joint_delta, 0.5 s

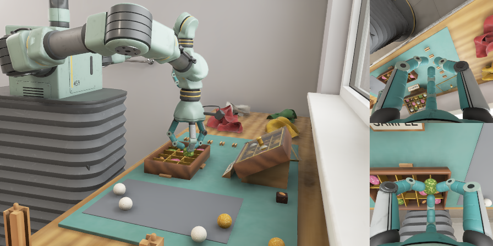R joints 103 19 -113 102 -105 83 0, 476 -59 84, 0 0 -100, -58 -81 0, 24, tips 0 -22 132, 16 9 132, -17 9 133. L joints 102 70 -78 124 157 -135 12, 363 347 230, 1 0 -100, 8 100 0, 15, tips 0 15 147, 14 -8 147, -13 -8 147. Torso joints 319. Base. Camera 676 -999 384, -22 95 -22, 97 23 4

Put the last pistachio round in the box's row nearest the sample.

R469464497481481485528485t500503498i498499499m504498498 L500499500500500500501501t500501500i499501500m501501500 B500500500
